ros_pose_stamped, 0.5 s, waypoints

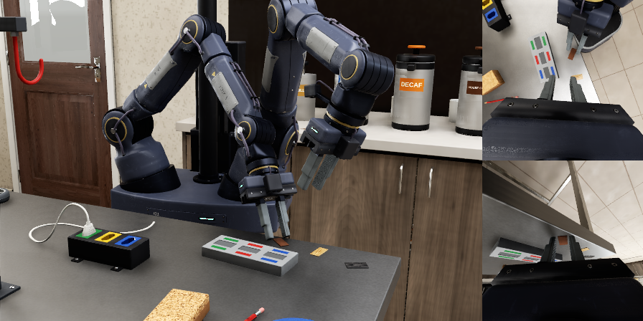R 382 278 16, 46 32 -83, -56 83 1, 25. L 452 352 149, -9 -39 -92, -78 60 -18, 29. Camera 1423 460 434, -94 -23 -24, -24 97 1
right_pose: {position: {x: 0.3822, y: 0.2776, z: 0.0156}, orientation: {x: -0.282, y: 0.914, z: 0.089, w: 0.279}}
right_gripper: {position: 0.0254}
left_pose: {position: {x: 0.4522, y: 0.3518, z: 0.1493}, orientation: {x: 0.419, y: -0.885, z: 0.162, w: 0.127}}
left_gripper: {position: 0.0288}

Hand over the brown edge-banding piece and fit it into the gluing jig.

right_pose: {position: {x: 0.3821, y: 0.2781, z: 0.0156}, orientation: {x: -0.281, y: 0.915, z: 0.085, w: 0.278}}
right_gripper: {position: 0.0180}
left_pose: {position: {x: 0.4526, y: 0.3525, z: 0.1486}, orientation: {x: 0.420, y: -0.884, z: 0.162, w: 0.126}}
